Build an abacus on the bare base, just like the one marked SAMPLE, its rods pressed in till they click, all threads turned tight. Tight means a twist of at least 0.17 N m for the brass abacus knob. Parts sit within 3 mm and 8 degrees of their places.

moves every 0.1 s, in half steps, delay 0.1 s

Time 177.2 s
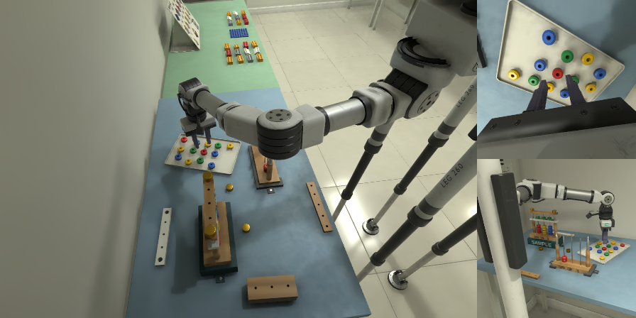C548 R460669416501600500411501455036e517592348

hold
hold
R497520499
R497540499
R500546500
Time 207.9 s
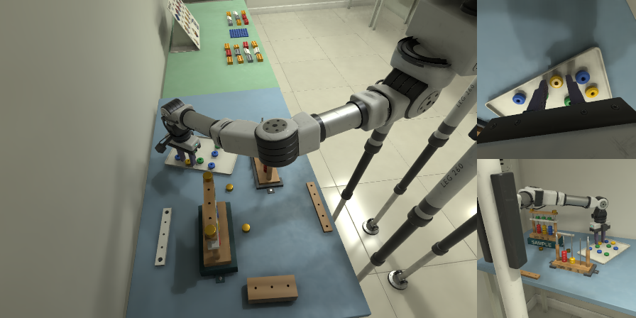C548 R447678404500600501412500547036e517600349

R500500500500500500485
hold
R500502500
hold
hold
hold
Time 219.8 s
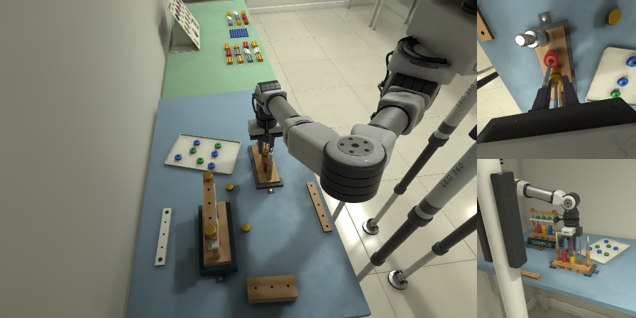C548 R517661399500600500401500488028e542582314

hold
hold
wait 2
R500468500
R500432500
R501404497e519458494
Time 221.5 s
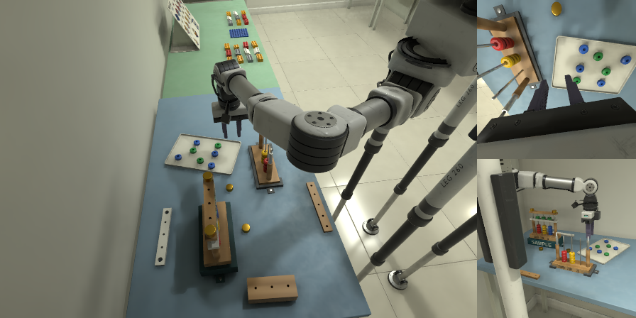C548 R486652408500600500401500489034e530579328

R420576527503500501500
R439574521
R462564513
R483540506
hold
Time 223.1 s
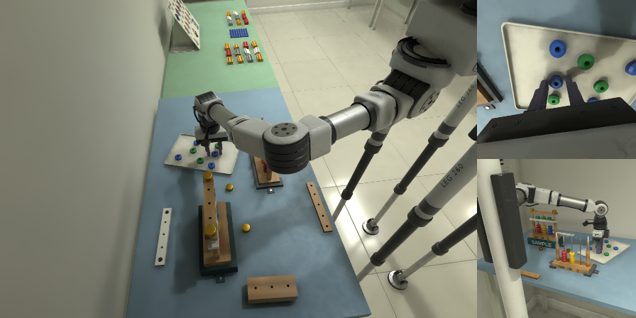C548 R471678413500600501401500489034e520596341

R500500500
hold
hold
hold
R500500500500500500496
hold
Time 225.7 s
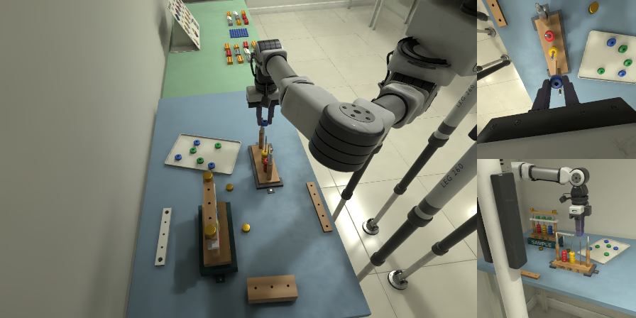C548 R516637408500600500401500488024e538570321

R501528502
R500542500
R500554500
R498570501
R498580501
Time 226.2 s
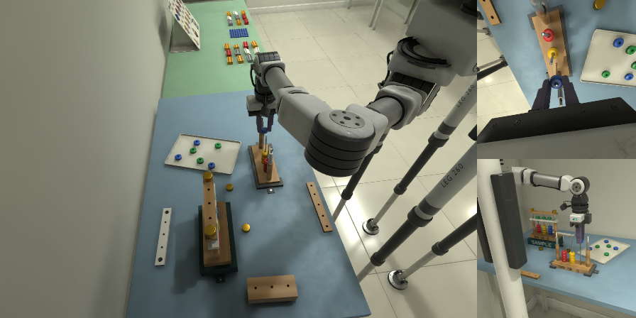C548 R516647409500600500401500489024e536574322

R500572500
R500552500500498500510
R500528500
hold
hold
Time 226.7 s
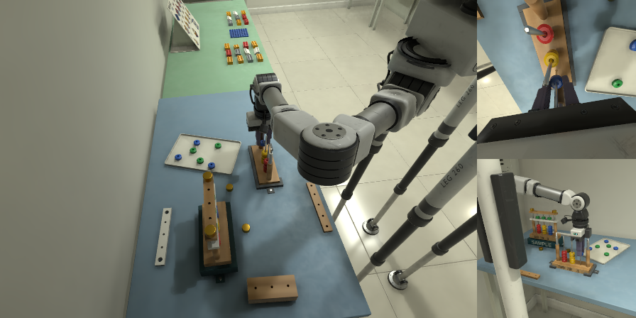C548 R516661409500600500401500488029e534582323

hold
hold
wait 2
R500468500
R500434500
R499404498
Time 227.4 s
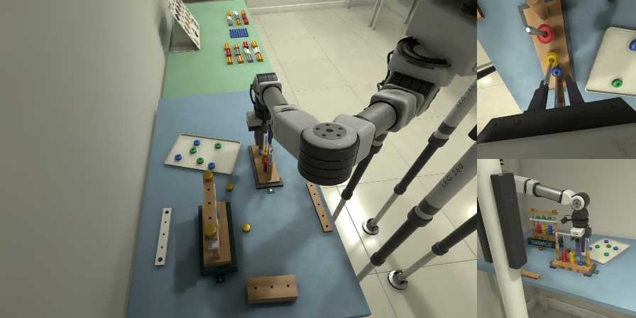C548 R516659409500600500401500488034e534580323

R497396499500502500500
R475414496
R450446490500504500500
R425492485
R409534482500504500500
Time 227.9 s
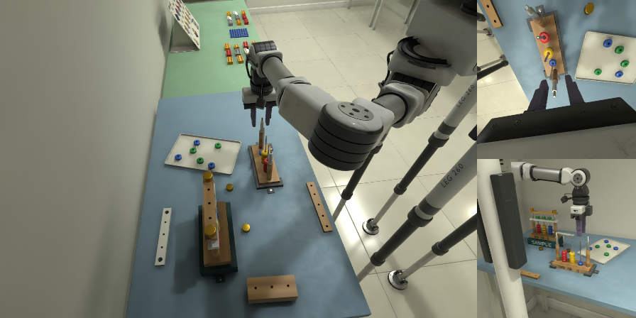C548 R511637408499600500401499489034e538570322

R402558480500506500500
R404566480500506500500
R407568481500504500500
R407568481501504502500
R409572482501506502500
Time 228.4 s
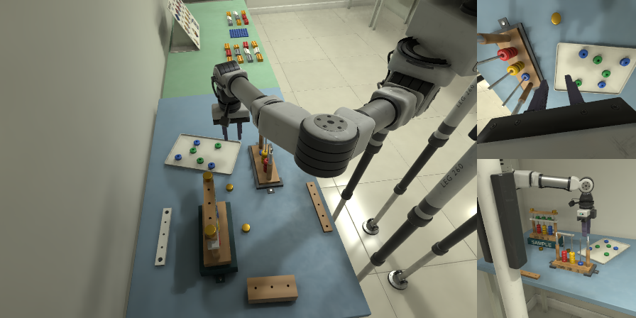C548 R487650402501600500400501493034e532579325

R416576484501506502500
R439572487
R461562492501502502500
R482538496
hold
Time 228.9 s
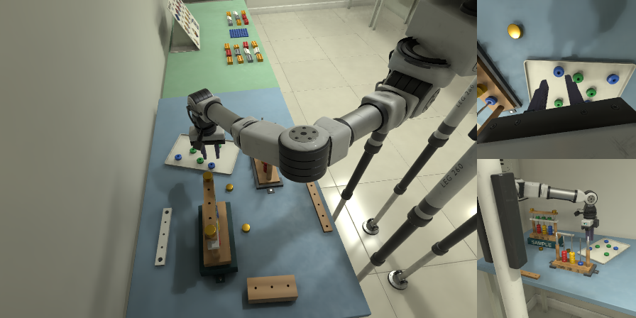C548 R469668399501600501400501497034e526591331

hold
hold
R501520502
R501538504
R501544504
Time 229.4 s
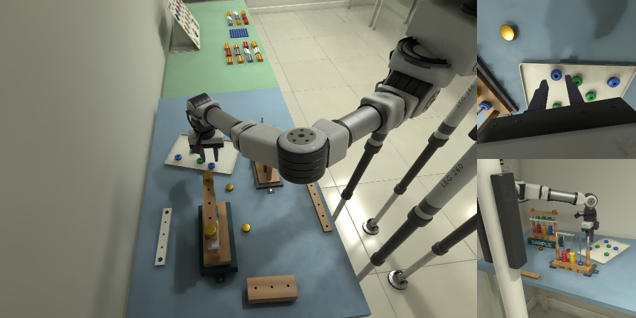C548 R468671398500600500400500497034e526592331

R500532500e499522503
R500518500e499516503
Re500506500
hold
R500500500498500501487
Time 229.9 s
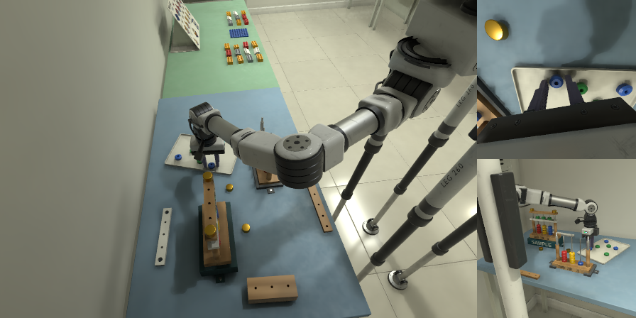C548 R469678399500600501400500497034e525597332

hold
R500500500500500500500
hold
hold
hold
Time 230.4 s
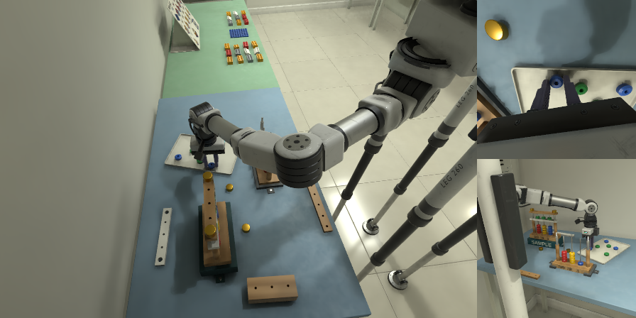C548 R469678399500600500400500497025e525596332

hold
R500502500500500500495
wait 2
R503472501
R507442502
R523420505500498500500
R543416509500496500500
R563420512500496500500
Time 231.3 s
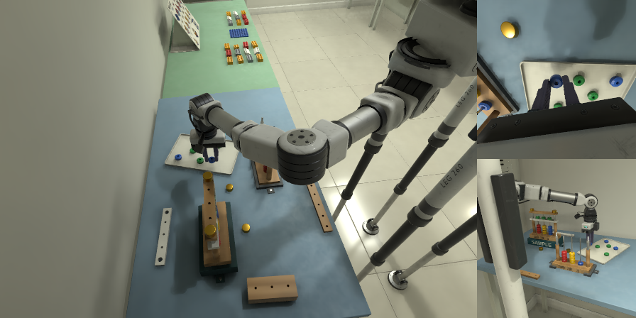C548 R470668399500600500400500497024e526591331

R575428515499496498500
R584438516499496498500
R586444517499496498500
R589446518499496498500e521474480
R591446518501494497500e520474485
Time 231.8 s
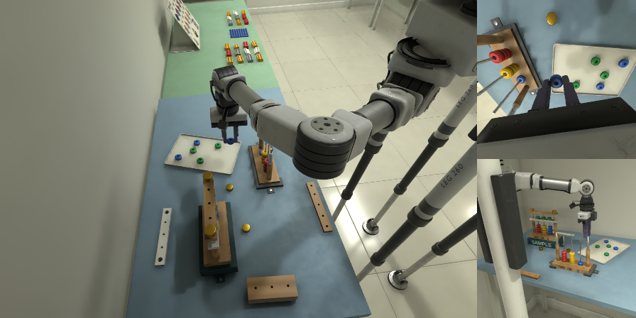C548 R489650403499600500400499493024e533579325

R591448520
R589452518499496498500
R575468515
R556486510499498498500
R532498506
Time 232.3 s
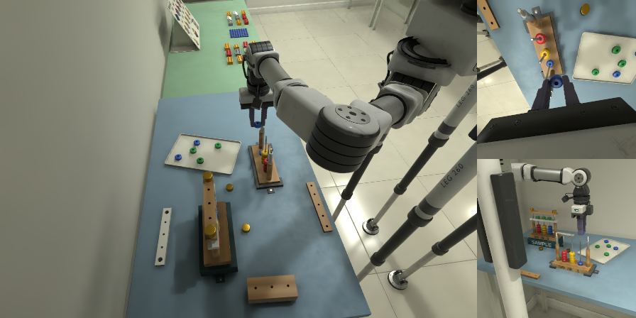C548 R512638408499600500401499489024e537571322

hold
hold
hold
R500514500
R500528500
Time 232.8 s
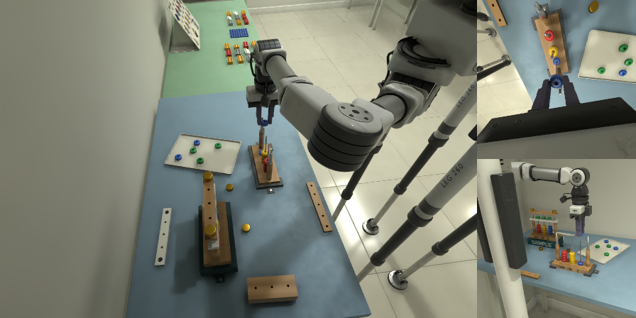C548 R516638409500600500401500489024e537571322

R499542503
R500554500
R500570500
R500580500
R498570501
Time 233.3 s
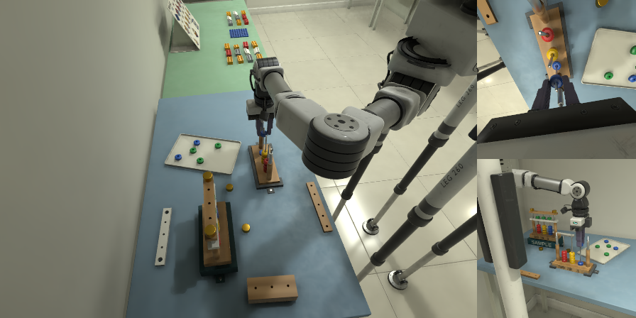C548 R516652409500600500401500489024e535576322

R500552500500498500510
R500528500501498502509
hold
hold
R500500500
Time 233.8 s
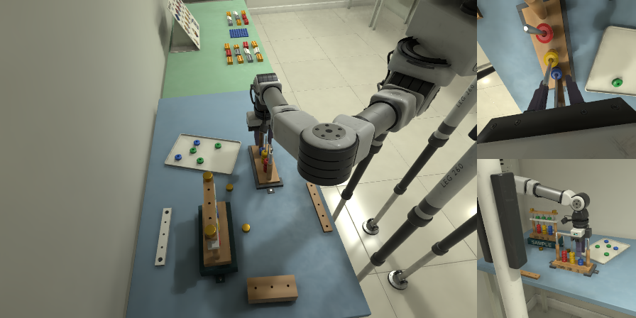C548 R516661409500600500401500488033e534582323

hold
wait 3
R500470500
R500440500
R499414498
R497406499
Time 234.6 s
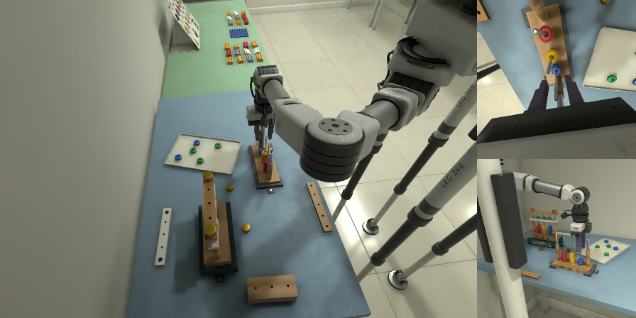C548 R516653409499600500401499488033e535578322

R482418502
R461444505
R432484506
R412516507
R401536508
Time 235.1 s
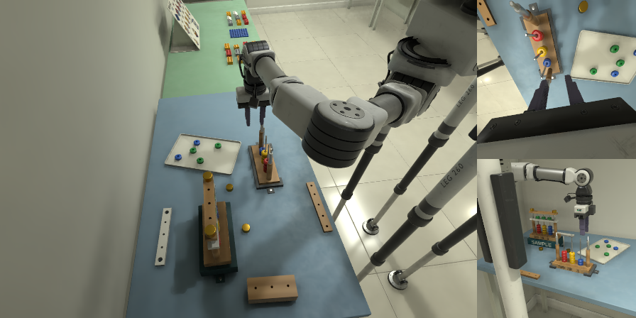C548 R505639410500600500401500488033e535571324

R400540511
R402542516500500500500
R404544522
R406544528
R406544534
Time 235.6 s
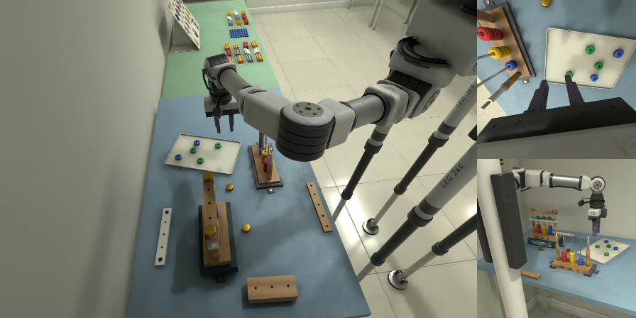C548 R480650413501600500401501488033e525579334

R411544543
R414544551
R419550553501500502500
R426554550
R447556537
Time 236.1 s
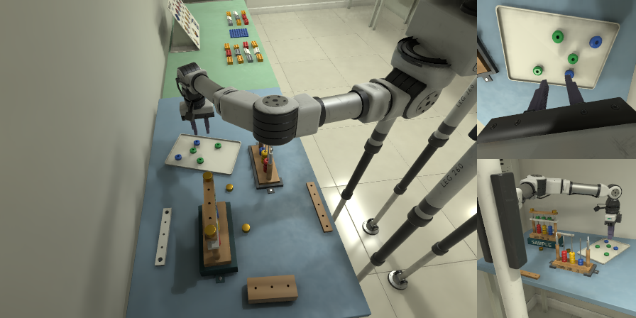C548 R458661425501600500401501488033e515588354

R467552522
R484534510
hold
hold
hold
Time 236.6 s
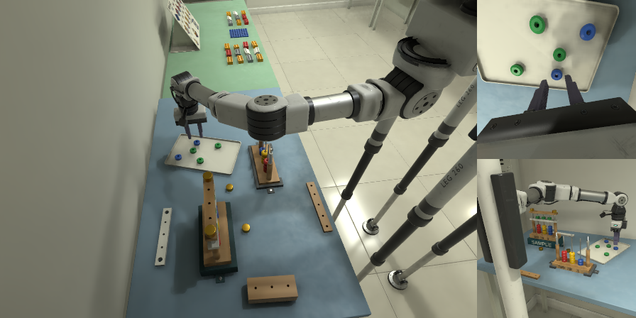C548 R452670429501600500401501488033e512594364

R498520501
R499538503
R501544502
R498532501
R499518498
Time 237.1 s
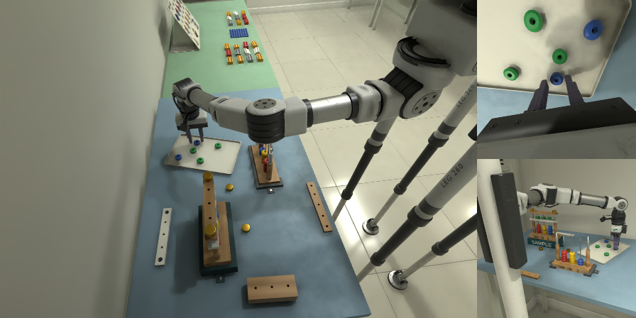C548 R452677429501600500401501489033e512598365

hold
R500500500
R500500500502500499488
hold
hold
hold
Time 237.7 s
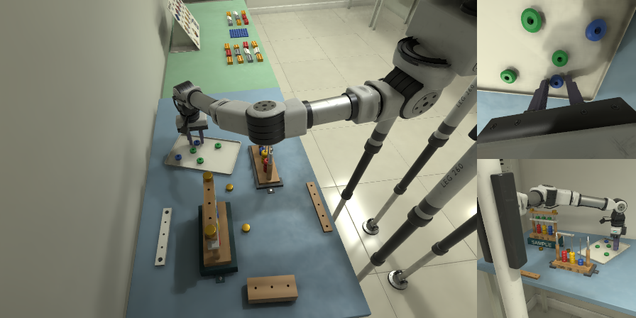C548 R452678429501600501401501489033e512599365

hold
R500500500500500500496
hold
hold
R504470499
